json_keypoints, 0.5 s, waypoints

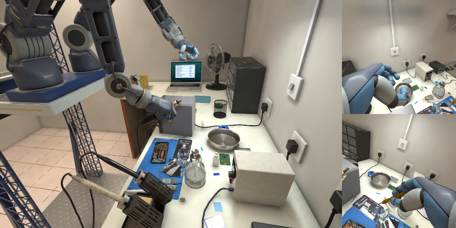R 672 -106 237, 4 50 -87, 100 -2 3, 2, tips 13 33 103, 20 48 104, 5 48 104, -9 32 49. L 723 154 388, 0 -71 -71, -100 0 0, 13, tips 15 -21 90, 14 -58 91, 5 -37 62, -9 -34 55. Camera 813 -630 516, -21 87 -45, 98 20 -6
{"right": {"points": [668.0, -165.5, 341.2, 661.2, -105.4, 237.0, 683.3, -105.8, 237.7], "thumb": [13.5, 33.5, 103.3], "index": [20.3, 48.4, 104.4], "middle": [4.7, 48.0, 104.3], "ring": [-8.5, 31.7, 49.2]}, "left": {"points": [722.3, 239.1, 473.4, 706.0, 154.4, 388.3, 739.4, 154.4, 388.4], "thumb": [14.5, -21.1, 90.2], "index": [14.2, -57.7, 91.4], "middle": [5.4, -36.7, 62.2], "ring": [-8.6, -33.8, 55.0]}}

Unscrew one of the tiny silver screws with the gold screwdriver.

{"right": {"points": [601.6, -114.9, 268.1, 599.2, -107.8, 148.0, 619.1, -107.9, 149.2], "thumb": [14.2, 45.1, 98.5], "index": [18.7, 42.5, 101.7], "middle": [5.2, 41.3, 101.0], "ring": [-8.6, 31.7, 49.7]}, "left": {"points": [722.5, 239.0, 473.3, 706.0, 154.3, 388.3, 739.8, 154.3, 388.4], "index": [14.1, -57.5, 91.3], "middle": [5.4, -36.2, 62.5], "ring": [-8.6, -33.8, 55.1]}}
